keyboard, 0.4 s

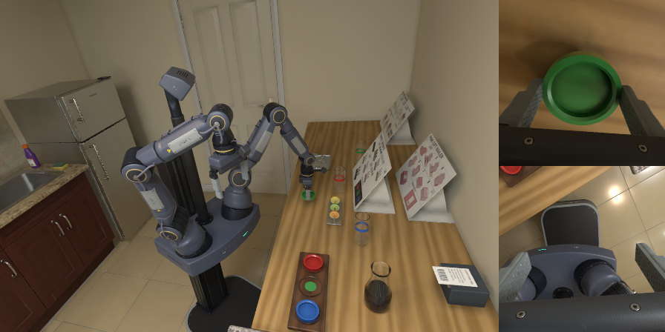R -119 486 776, 0 100 0, -65 0 -76, 110. L 201 945 1332, 0 100 1, -18 1 -98, 78. Base. Camera 991, -6 48 88, 99 13 0

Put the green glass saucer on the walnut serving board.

L> a14 r15 s93 e1 x4
